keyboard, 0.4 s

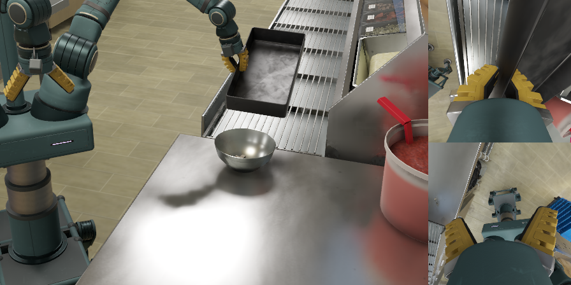R -367 543 1149, 0 100 0, -90 0 -43, 87. L 106 710 1766, 32 95 5, 91 -29 -29, 2. Camera 885, 2 49 87, 100 -3 0

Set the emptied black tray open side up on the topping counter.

L> d29 f64 w55 k12 j3 x2
